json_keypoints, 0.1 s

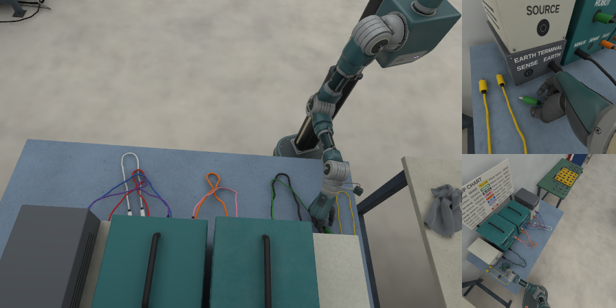R 534 -400 24, 51 20 -83, 37 -93 0, 18, tips 15 24 124, 15 70 125, 6 43 74, -10 40 66, -21 39 59. Base. Camera 689 -917 1108, -44 22 -87, 31 95 8
{"arm": {"points": [472.6, -424.6, 123.8, 527.2, -382.4, 23.8, 541.1, -417.7, 23.7], "thumb": [14.9, 23.8, 124.1], "index": [15.2, 69.9, 125.4], "middle": [6.4, 43.4, 74.2], "ring": [-9.5, 39.9, 65.8], "little": [-21.3, 38.8, 59.5]}, "base": [0.0, 0.0, 0.000]}

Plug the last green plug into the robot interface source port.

{"arm": {"points": [477.2, -423.5, 114.9, 532.0, -381.6, 14.8, 545.7, -416.7, 14.8], "thumb": [15.0, 24.2, 124.0], "index": [15.4, 69.6, 125.2], "middle": [6.5, 44.1, 74.0], "ring": [-9.6, 39.8, 65.8], "little": [-20.6, 38.9, 58.7]}, "base": [0.2, 0.0, 0.001]}
